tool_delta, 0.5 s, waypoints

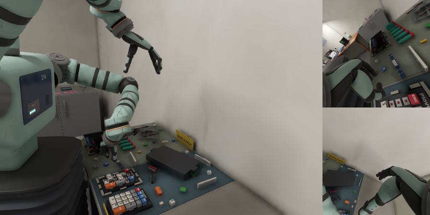R -58 73 613, 0 100 0, 99 0 12, 81, tips 13 -10 103, 18 89 104, 3 90 105. L -193 433 671, 6 100 1, 76 -4 -64, 11, tips 14 -23 90, 14 -56 92, 5 -37 63. Base. Camera 1297, 1 30 95, 100 -2 0

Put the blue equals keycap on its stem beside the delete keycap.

R501499499 L515438541505496479501t500500500i500500500m500501500 B500500500
